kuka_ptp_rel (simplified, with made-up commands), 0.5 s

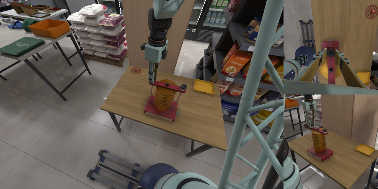R joints -32 25 116 0 39 -48, 580 343 355, 0 0 -100, 99 -17 0, 36. Torso joints 166. Base. Camera 51 236 854, 58 21 -79, 34 -94 0

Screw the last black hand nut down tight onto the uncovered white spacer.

PTP_REL {A1 0.07, A2 0.17, A3 -0.22, A4 0.36, A5 0.16, A6 0.28}
GRIP(33.0)
